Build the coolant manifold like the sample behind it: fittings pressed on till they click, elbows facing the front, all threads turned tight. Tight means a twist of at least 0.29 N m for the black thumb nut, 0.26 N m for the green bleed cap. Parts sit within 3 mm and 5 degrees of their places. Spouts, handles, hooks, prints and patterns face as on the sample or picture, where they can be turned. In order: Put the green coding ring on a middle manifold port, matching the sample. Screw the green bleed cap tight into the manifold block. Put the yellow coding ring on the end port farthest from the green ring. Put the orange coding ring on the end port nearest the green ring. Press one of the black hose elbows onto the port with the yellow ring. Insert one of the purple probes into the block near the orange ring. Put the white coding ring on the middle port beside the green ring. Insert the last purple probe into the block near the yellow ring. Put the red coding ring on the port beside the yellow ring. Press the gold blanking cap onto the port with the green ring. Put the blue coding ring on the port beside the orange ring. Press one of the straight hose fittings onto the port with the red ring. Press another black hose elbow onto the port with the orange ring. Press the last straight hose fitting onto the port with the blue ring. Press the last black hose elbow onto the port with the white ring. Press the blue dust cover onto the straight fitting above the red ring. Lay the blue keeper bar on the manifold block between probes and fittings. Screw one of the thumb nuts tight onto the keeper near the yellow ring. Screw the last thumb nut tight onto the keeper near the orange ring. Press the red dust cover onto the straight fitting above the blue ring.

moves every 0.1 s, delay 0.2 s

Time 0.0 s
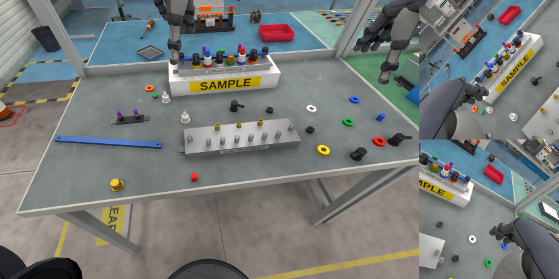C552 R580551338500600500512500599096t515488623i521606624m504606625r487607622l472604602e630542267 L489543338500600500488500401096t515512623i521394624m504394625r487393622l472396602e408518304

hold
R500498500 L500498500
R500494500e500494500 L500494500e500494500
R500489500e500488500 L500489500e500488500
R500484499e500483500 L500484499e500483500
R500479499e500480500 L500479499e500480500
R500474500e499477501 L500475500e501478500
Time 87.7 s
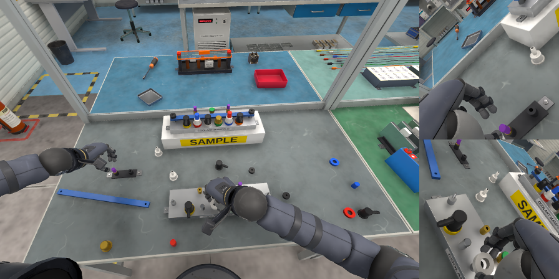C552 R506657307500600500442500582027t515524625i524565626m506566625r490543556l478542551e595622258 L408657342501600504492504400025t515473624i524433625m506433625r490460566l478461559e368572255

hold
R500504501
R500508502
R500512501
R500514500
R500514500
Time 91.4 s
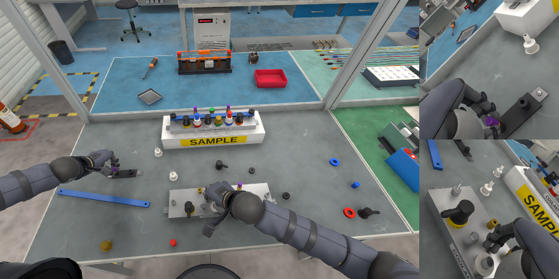C552 R506664307500600500442500582043t515518625i524576626m506576625r490541565l479539559e595623256 L409665341501600504492504400005t516465624i524445625m506446625r490460563l479460556e370579254

R528478499500501500500 L519482494t501487496i498507497r500500497l500500498
R539486499500507500500e530485489 L533487492500505501500i498508497l500499498
R545494499500513500500 L544492489500510501500t500487496i498510496m499503498r500499497l500499498e504510505
R548499498500514500500 L549495488500510500500t501486496i498511496l500499498
R550501498500512500500 L550497487500510499500i498513495r500499498l500499498
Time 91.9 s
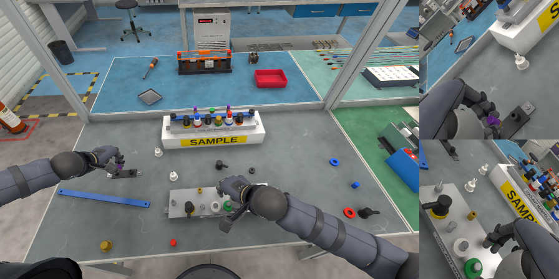C552 R522654307500600500451500587043t515518625i524576626m506576625r490540566l479539559e607617252 L422657338500600504484504401001t515464624i524443626m506452623r490460559l478459553e369578255

R550502499500511500500 L550497487500510499500r500499499
R551503499500511500500 L550497487500509500500i497513495r500499499
R551503499500511500500 L550497487500509500500t503490497i496511496m501500501r500499499
R551502499500511500500 L550497488500509500500t504490497r500499499
R551502499500511500500e525466480 L550498488500509500500i497512496r499499499
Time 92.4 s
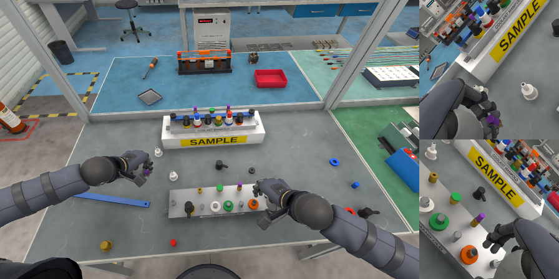C552 R547655307500600500469500595043t515518625i524576626m506576625r490540566l479539559e621607240 L447655332502600504469504405000t513463624i525443626m505451623r490458557l478458551e375590258

R551503498499511500500 L550498487500509500500i497513495m500499500
R551502498499511500500 L550497487500510500500
R551502499500511499500 L549497488500510500500
R552503499500511499500 L545498489500510499500e528520516
R551503499500511500500 L540500490500509499500e525516514
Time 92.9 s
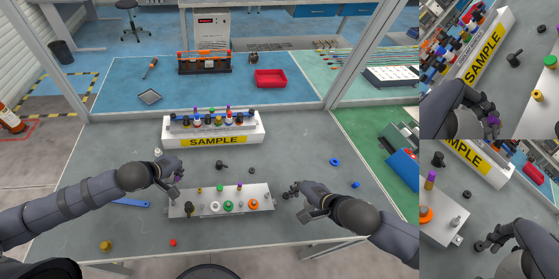C552 R579656307500600500492500600043t515518625i524576626m506576625r490540566l479539559e636585227 L478654325502600504450504413001t514463624i524443626m506452623r489458556l478458551e392610266

R551502499500511500500 L531503492500505500500e522514509
R551502498500511500500 L521504494e518512504
R549503498500513500500 L511503497e510507501
R546504499500514499500 Le503502500
R540505499500511499500 Lt503489496i498514494m500498501r500499500
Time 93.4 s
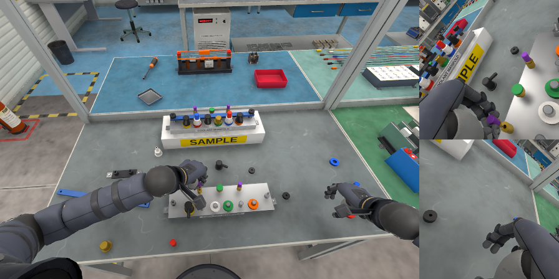C552 R607658306499600500514500599043t515518625i524576626m506576625r490540566l479539559e640569222 L493655321502600504443504418001t514463624i524443626m506452623r489458556l478458551e402617271

R534507499500506500500 L499500500
R525511499500503500500
R516513499
R508508500
Lt505489497m501499502
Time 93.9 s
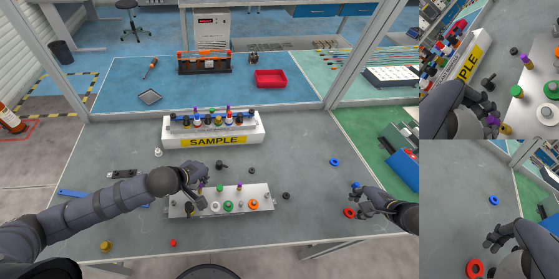C552 R623663306499600500526500597043t515518625i524576626m506576625r490540566l479539559e640567221 L493655321503600504443504418001t514463624i526444626m506451624r490457556l478458551e402617271

R499500500
hold
L499500500
L498501500500500497500
L496503500500500495500
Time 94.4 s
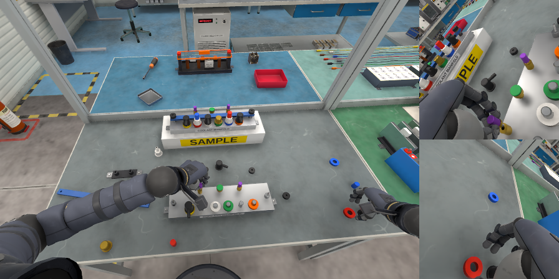C552 R624664306500600500526500597043t515518625i524576626m506576625r490540566l479539559e640567221 L493655321503600504443504418001t514464624i526444626m506451625r490457556l478458551e402617271

L496506500500500496500
L498507500t506489496m500498500
Lt506488496i495513495
L500505500t506486495i495514494m500499500
L500505500t506484494
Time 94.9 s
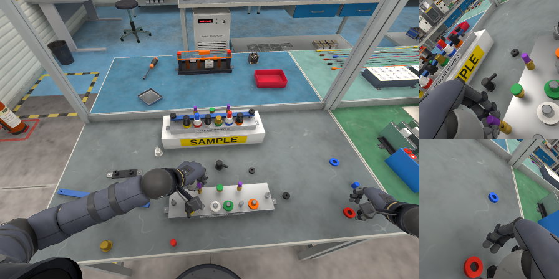C552 R624663306500600500526500597043t515518625i524576626m506576625r490540566l479539559e641568222 L492656322508600504444508418001t515463624i525444626m506451624r490457556l478458551e400616269

Lm500500501
Lt505489496i498512495m500497502
Lt505490497
L500503500i497514495
L501508500t504490497
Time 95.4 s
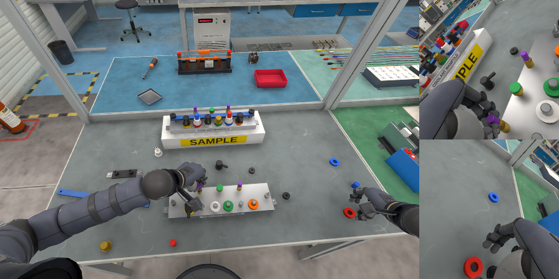C552 R624664306500600500526500597043t515518625i524576626m506576625r490540566l479539559e641567221 L492658321508600504444507418001t516463624i525442626m506451624r490457556l478458551e399616268

L500512500t504489496i496515494
L500514500t504487495i496516493m500499500
L499512500t504484494m500499500
L499512499t501483494i498510496m500504497
hold
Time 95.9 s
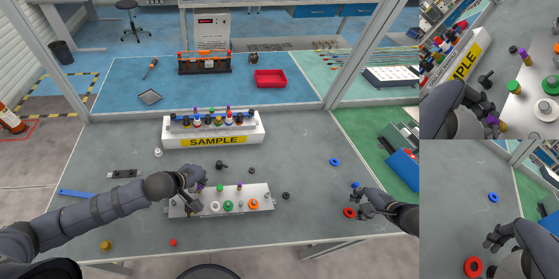C552 R624663306500600500526500597043t515518625i524576626m506576625r490540566l479539559e641568222 L492661322509600505444509418001t515464623i523444625m506452623r490457556l478458551e400617268

L499511500
hold
L499508500
L499503500
L499501500
hold
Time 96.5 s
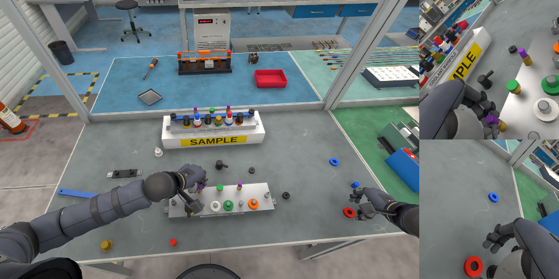C552 R624664306500600500526500597043t515518625i524576626m506576625r490540566l479539559e640568222 L492661322508600504444508418000t515463623i524443625m506453622r490457556l478458551e400617268

hold
hold
R500510500t500498500i500502500m500502500
R500521501
R499523500t500499500
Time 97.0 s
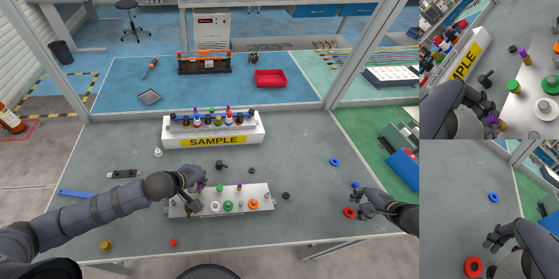C552 R624663306500600500526500597043t515518625i524576626m506576625r490540566l479539559e640567222 L492660321508600504444508418000t515463623i524443626m506452623r490457556l478458551e400617267

R500518500
R500510500
hold
R500501500
hold
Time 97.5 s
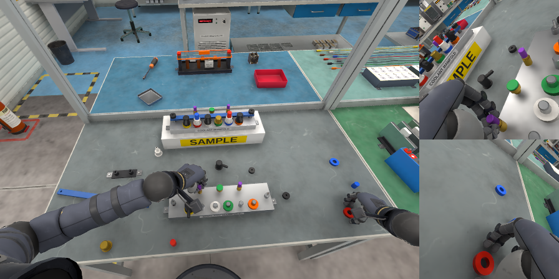C552 R624673306500600500526500597046t515516625i524577626m506577625r490540566l479539559e639576222 L492660321508600504444508418000t515463623i524443626m506452623r490457556l478458551e400617267

Rt500505500i500495500m500496500 Lt501488496i498509497
Rt500506500m500495500 L500501501t500496499i499503499m500501499
R500500500i500494500m500495500 Lt500501500i500499500m500499500
Rt500506500i500494500m500495500 Lt500502500i500498500m500498500
Rt500505500i500494500m500495500 L500500500t500503500i500497500m500496500
Rt500505500i500494500m500495500 L500500500t500504500i500496500m500495500
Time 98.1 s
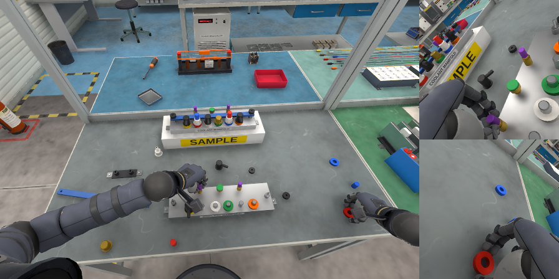C552 R624673306500600500526500597035t515521625i524571626m506572625r490540566l479539559e639575222 L492660321508600504444508418003t515465623i525441626m506452623r490457556l478458551e400617267

Rt500506500i500494500m500495500 L500499500t500513500i499488499m501481501r500502503l501502502
Rt500501500i500499500m500495500 L500490500t500512501i499486499m500476502r500501503l500501503
Rt500506498i499497499m500499499 L498480499i499491500m500478502r500502507l501502506
Rt501513497i499494498m500497498r500501498l500500499 L488477494i500497500m500492501r500500504
R500499500t502520495i498491497m500494497r500500497l500500497 L477480487500502500500m500500501r500500503l500500503
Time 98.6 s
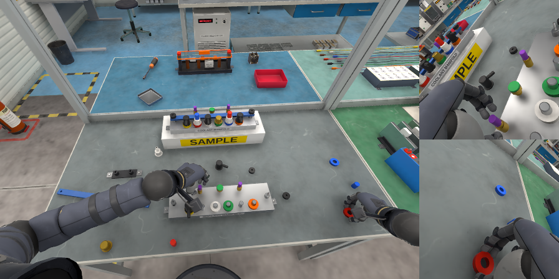C552 R624672306500600500526500597030t515522625i524567626m506567626r490540566l479539559e639575222 L492657321508600504444508418032t515476624i524428625m507431624r490458559l478460553e400616267

R496490500t502520494i498490497m500492497 L469489481499508501500i500501500r500500502l500500502
R490480500t502519495r500500497 L465497479499514502500r500500502
R476479500500497500500r500500497l501501498 L460503477499515502500r500500502
R461483501500494500500l501501498 L458506475499513501500r500500502l501500501
R453487501500490500500r500500497l501501498 L457507474499512501500
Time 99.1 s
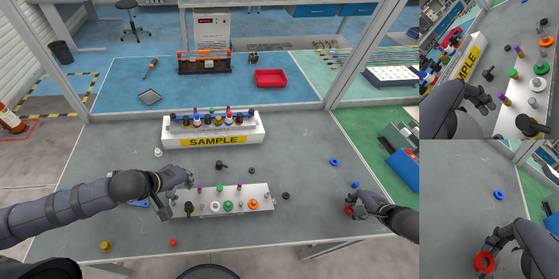C552 R619666306500600500524500597027t515525624i524567626m506567625r490540562l479540556e640572222 L474651311506600502430505429036t515479624i524428625m507428625r490459564l478461558e380597262

R449491501500487500500 L457507474500512501500r500501501
R448494501500488500500r500501497l500500498 L457507474500512501500
R448495501500489500500 L457508474499512502500
R447495501500489500500r500501498l500500498e491527511 L457508474499513502500
R450496501500490500500e490527512 L460507475499512501500
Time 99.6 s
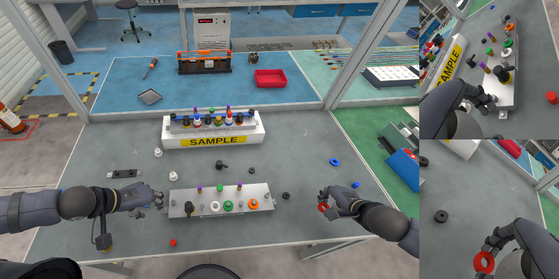C552 R591661306500600500503500600027t515525624i524567626m506567625r490541558l479541553e637581224 L450655296503600500416503446036t515478624i524428625m507428625r490460566l479461559e367565255

R465497500500493501500 L471505484500508501500
R481498500500496501500r500501499l500501499 L485503491500505501500
R489499500500498500500 L491501493500504500500
R489499500500498500500 L492501494500503500500
R489499500500498500500i499489497r499501499e499504502 L490502495500503501500e503486512
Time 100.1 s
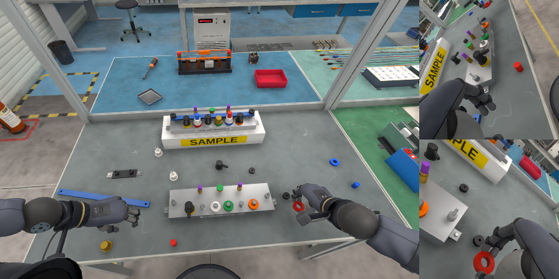C552 R575660306500600500492500600027t515525624i524567626m506567625r490542557l478541551e634590228 L437657288502600500409502459036t515479624i524428625m507428625r490460566l479461559e366552254

R489499500500498500500e497506504 L488502495500503501500e507481522
R488499501500498500500 L491502495500503500500e509481528
R488499501500497500500 L493502495500504500500e509486525
R488499500500497500500 L492502493500504500500e509489521
R474498500500495500500 L485503489500505501500e511488522
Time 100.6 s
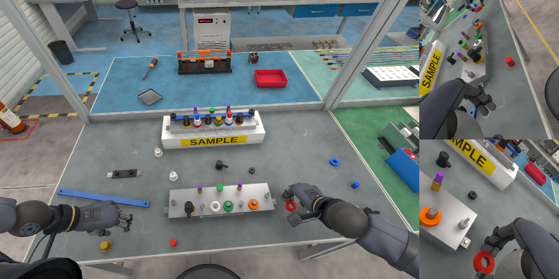C552 R568659306500600500487500599027t515525624i524567626m506567625r490543556l478542551e631594230 L431658285501600500406501465036t515479624i524428625m507428625r490460566l479461559e369542265

R457496500500492500500 L477505485499508501500e512487523
R448494501500490500500 L476508485e508494516
R447494501500490500500 L480509488500502500500e503501507
R447495501500490500500 L489506493e500501502
R447495500500490500500 L496502497e500500501
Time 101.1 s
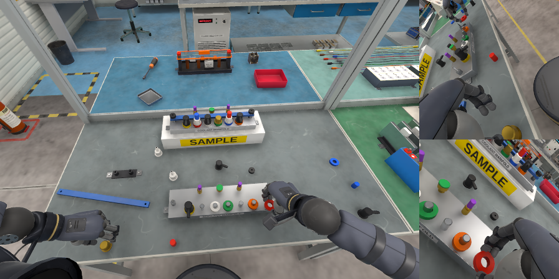C552 R545657306500600500473500596027t515525624i524567626m506567625r490543556l478542551e621608239 L421661278500600500404500473036t515479624i524428625m507428625r490460566l479461559e374538274

R447495500500489501500 Le500501500
R448495501500489501500
R448495501500488500500
R448496501500487500500
R454498500500489500500 L500500500
